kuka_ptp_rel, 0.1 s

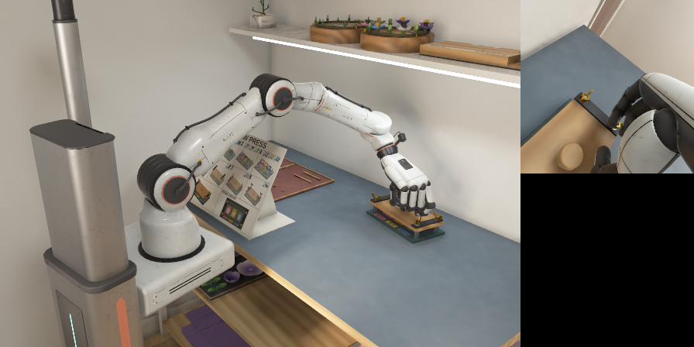R joints 16 54 63 -66 79 83, 722 -333 68, -1 -5 -100, -20 -98 5, 20, tips 24 37 154, 24 94 155, 9 62 105, -14 57 94, -30 55 85. Torso joints 533. Base. Camera -638 -951 799, 68 62 -38, 67 -74 -1

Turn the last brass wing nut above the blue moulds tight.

PTP_REL {A1 0.60, A2 -0.01, A3 -0.01, A4 0.07, A5 -0.44, A6 -0.28}
GRIP(20.6)
